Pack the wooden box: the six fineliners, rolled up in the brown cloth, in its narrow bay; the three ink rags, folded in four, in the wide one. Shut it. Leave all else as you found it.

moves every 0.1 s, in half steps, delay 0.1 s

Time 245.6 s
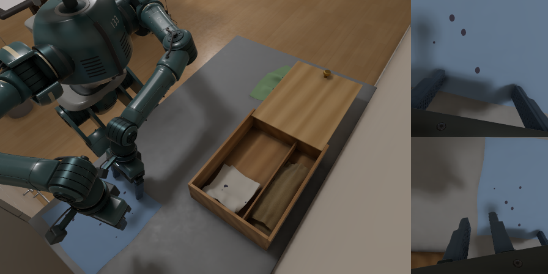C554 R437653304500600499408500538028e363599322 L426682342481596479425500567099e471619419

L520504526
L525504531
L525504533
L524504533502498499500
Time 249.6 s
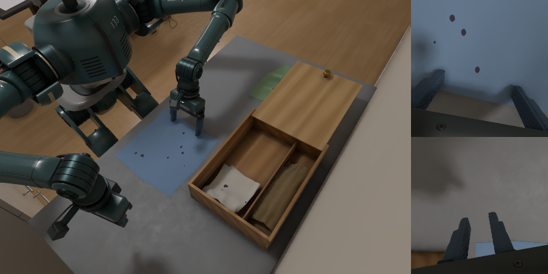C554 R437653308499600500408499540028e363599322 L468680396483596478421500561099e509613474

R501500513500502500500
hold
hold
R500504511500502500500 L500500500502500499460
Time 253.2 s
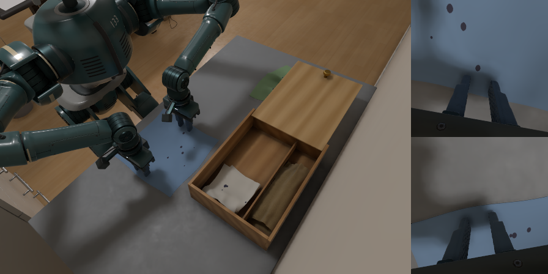C554 R437682355500600500419500559028e374602322 L468682397500600500419500559028e504607459

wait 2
R500502500 L500502500
R500506500 L500504500
R500508500 L500506500
R500506500 L500506500
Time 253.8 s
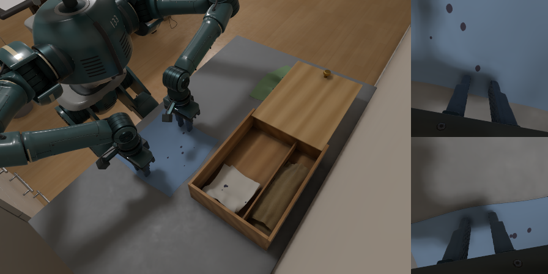C554 R437683355500600500419500559028e374602322 L468682397500600500419500559028e504607459

R500506500 L500506500
R500508500 L500506500
L500508500
hold
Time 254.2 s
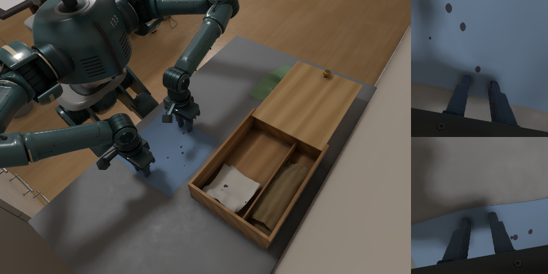C554 R437684355500600500419500559028e374603322 L468683397500600500419500559028e504608459

hold
L500506500
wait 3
R500506500502502499490 L500506500500500500490
R500506500502502499490 L500506500500500500490
R499506498500500500490 L500506500500500500490
R497506499500500500491
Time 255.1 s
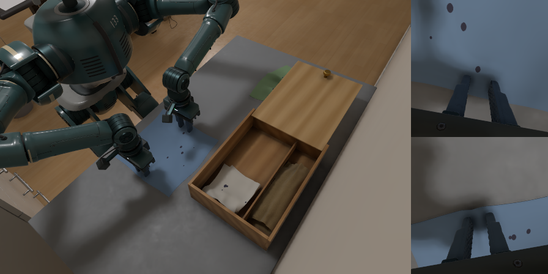C554 R437684355501600500420500560018e374603322 L468683397500600500419500559028e504608459

R498506501501500502492
R500506500501500502495 L501504502501500502490
L501506502501500502491
R499508498 L498506501500500500491
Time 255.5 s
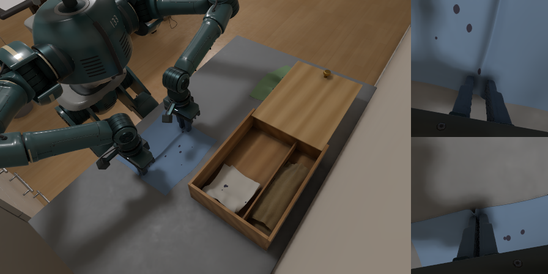C554 R437684355500600500420500560003e374603322 L468683397500600500419500559017e504608459

L498506501502500499495
hold
R499506498
hold
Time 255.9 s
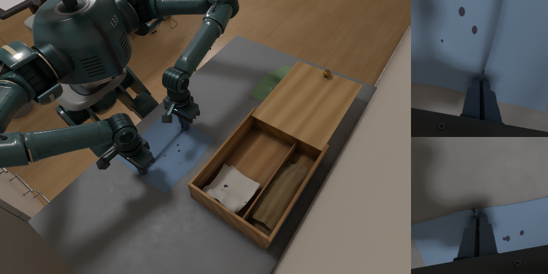C554 R437684355500600500420500560003e374603322 L468683397500600500419500559002e504608459

hold
hold
R500508500
hold
hold
R499506498
hold
L501508502
L501506502
R500508500
hold
hold
hold
R499506498
L501508502
hold
L501506502
R500508500
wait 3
R499506498
hold
L501508502
hold
R500508500 L501506502
hold
hold
R499506498
hold
hold
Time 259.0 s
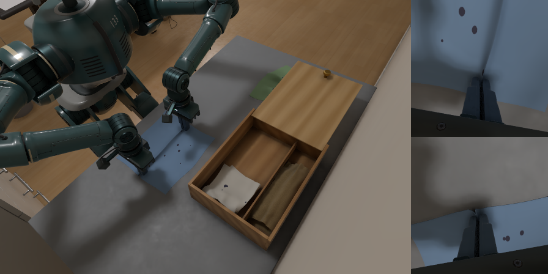C554 R437684355500600500420500559003e374603322 L468683397500600500419500559002e504608459

hold
R500508500
L501508502
hold
hold
R499506498 L501506502
hold
hold
hold
R500508500
hold
hold
R500506500 L501508502
hold
L501506502
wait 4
R499500498 L501500502
R500492500 L501492502
R500480500 L500478500
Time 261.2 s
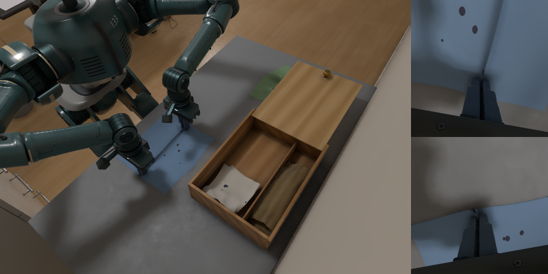C554 R437683355500600500420500560003e374603322 L468683397500600500419500559002e504608459

R498468501 L500468500
R498466501 L498466501
R498468501 L498468501
R496468502 L498468501
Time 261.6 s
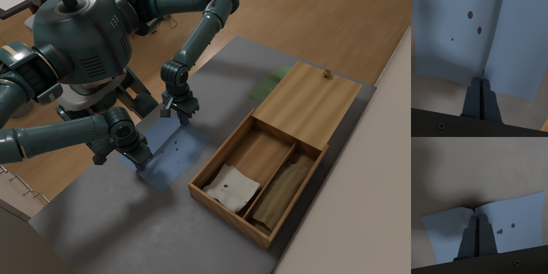C554 R437677355500600500420500560003e373601322 L467676397500600500419500559002e504605460

R495468502 L497466503
R495468502 L495468504
R495468504 L495468504
R493468505 L495468504
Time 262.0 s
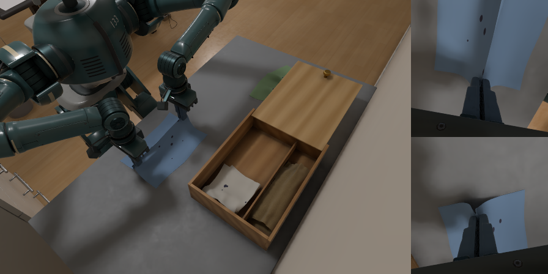C554 R436670356500600500420500560003e370598322 L467669397500600500419500559002e503601461

R493468505 L493468505
R494468507 L492468508
R495470509 L493470510
R493470510 L493470510
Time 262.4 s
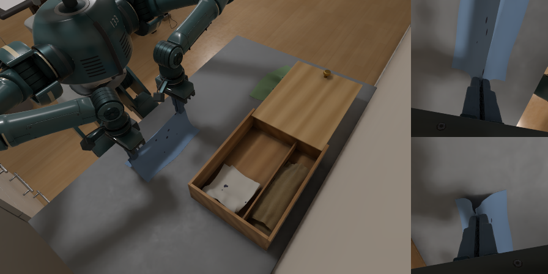C554 R435663357500600500420500560003e368595323 L465662399500600500419500559002e503598463

R493470510 L493470510
R492470512502500499500 L492470512
R492472512e490482507 L495470513
R496474515 L496472515
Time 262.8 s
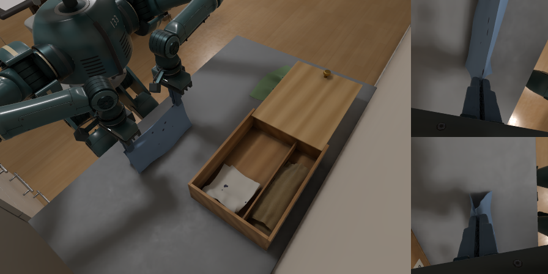C554 R433656360500600501420500560003e367593324 L464655401500600500419500559002e502595465

R497476519 L497478519
R500482520 L500484520e501488522
R502488519 L502488519e501488522
R502494514 L503494516
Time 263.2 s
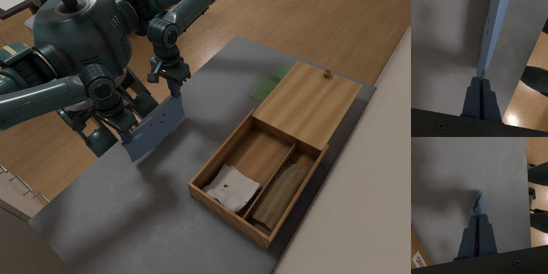C554 R433652363500600501420500560003e367589325 L463651405501600500419500559002e502592468

R502496510 L503496512
R501498506
hold
hold
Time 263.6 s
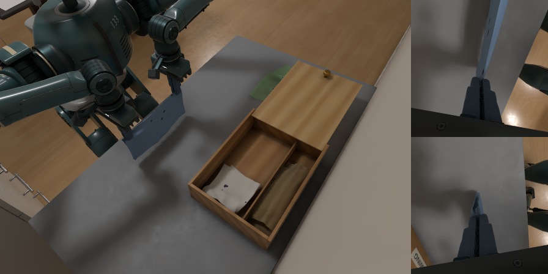C554 R433651365500600501420500560003e368588326 L464650407500600500419500559002e503591471

hold
hold
hold
hold
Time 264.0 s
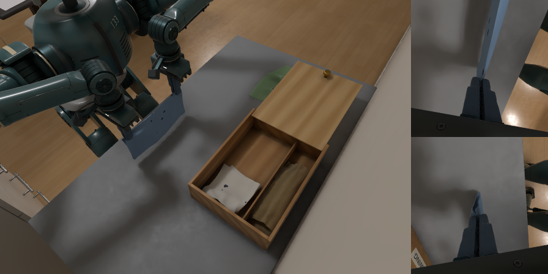C554 R433651365500600501420500560003e368588326 L464650407500600500419500559002e503591471

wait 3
R504506498 L502506499
R507512497498500501500 L505512498
R511516495 L510516493
R514518492 L513518490498500501500
R517518488 L515518489
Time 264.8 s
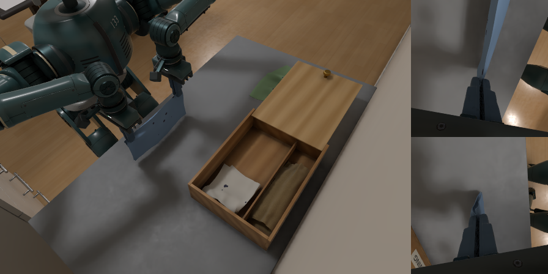C554 R434653365500600500420500560003e370589326 L465652406500600500420500559002e503593471

R520516487 L518516487
R521512484 L522514486
R520512485 L521514484
R520514485 L520514485
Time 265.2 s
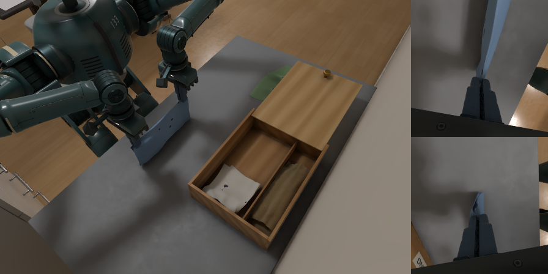C554 R439656362500600500420500560003e373591326 L469656404500600500420500559002e504595470

R520514485497500499500 L520514487
R520516487 L520514487
R518516487 L518516487
R518516486 L518518486
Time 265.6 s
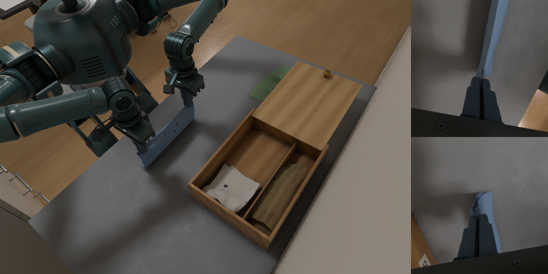C554 R443659359500600499420501559003e376592325 L473659400500600500420500559002e504598469

R518516486 L518518486
R517518488 L517518488
R517520488 L517520488
R517520488 L517520488
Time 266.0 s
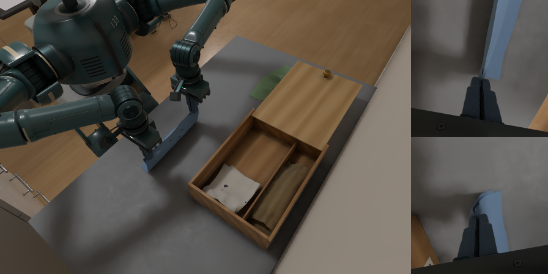C554 R447663356500600499420501559003e379594325 L477663398500600500420500559002e505600467

R516520486 L517520488
R516520486 L517520488
R517520488 L515520489
R517520488 L517520488
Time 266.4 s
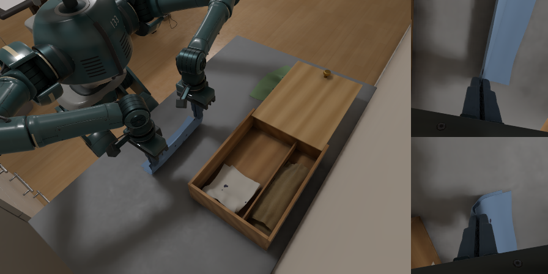C554 R450668353500600499420501559003e382596325 L480667395500600500420500559002e505603465

R517520488 L517520488
R515520489 L515520489
R515522489 L514522492
R515522489 L516522491
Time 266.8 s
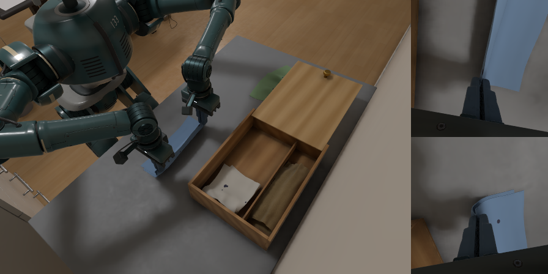C554 R454672351500600499420501559003e385599325 L484671392500600500419500559002e505606464

R515522489 L515522489
R514522487 L515522489
R513522490 L513522490
R513518490 L514518492e498504490
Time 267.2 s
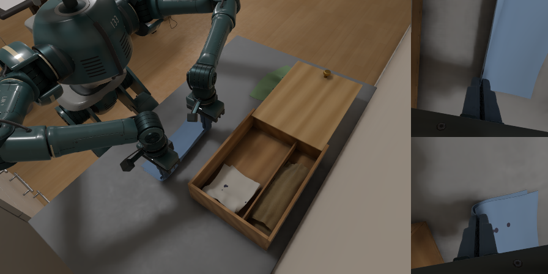C554 R457677349500600499419501559003e388602325 L487676390500600500420500559002e505609462

R509516491 L512516493
R508512494 L508512494
R505510496 L505510496
R503504497
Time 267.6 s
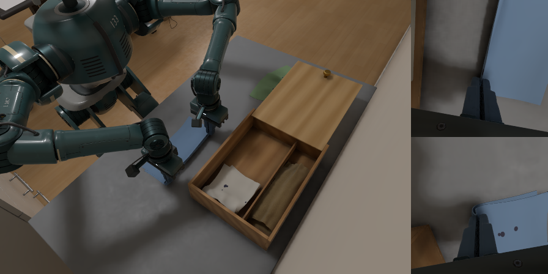C554 R459680347500600499419501559003e390604326 L489680388500600499419500559002e505610461

hold
hold
hold
R500498500500500500525 L502496499500500500533
R502494499 L502494499
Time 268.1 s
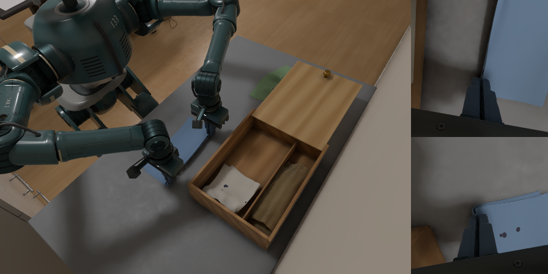C554 R460681347500600499419501559003e390604326 L490680388500600499419500559002e505610460

R502492499 L502494499
R502494499 L502494499
R502496499
hold
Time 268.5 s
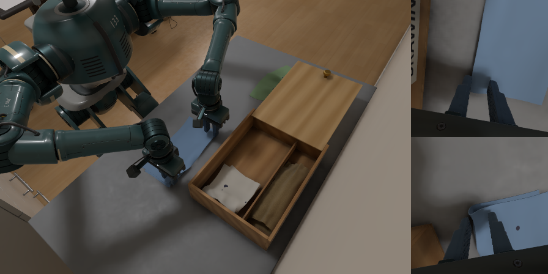C554 R460680346500600499420501559028e390603326 L490679388500600499419500559029e505610460

hold
hold
R498496501 L500484500
R497492499 L497468499
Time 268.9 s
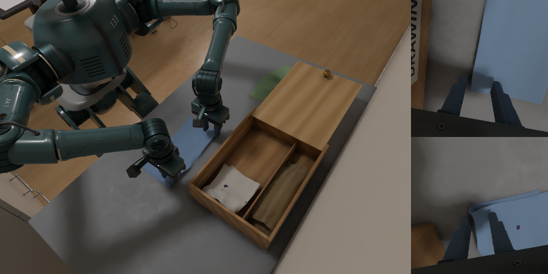C554 R460679346500600499419501559028e390603326 L490679388500600500419500559035e505610460

R497484497 L496456500500496500500
R496480495 L493454499500492500500
R496478495 L490466498500486500500
R496480495 L487484495499480498500
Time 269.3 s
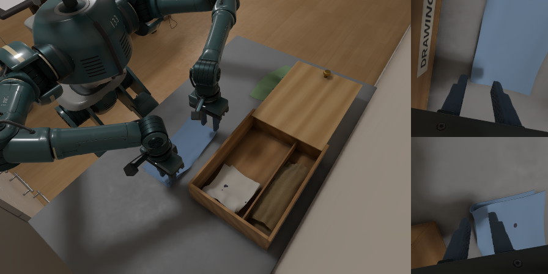C554 R459676346500600499420501559028e389602326 L489669388500600499417500556035e504606461

R496480495 L487494495499476498500
R496480495e495486502 L487496495500474500500
R494480496 L485498496500474500500
R493482494 L485498496499474498500
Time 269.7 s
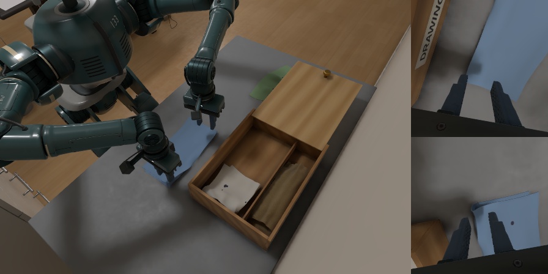C554 R458671345500600499419501559028e387600326 L486668387501600499408501540035e503604460

R490484493 L484496494499474498500
R490486491 L484496494500474500500
R488486492 L485496496498476501500
R485488491 L487496495498474501500e495490493
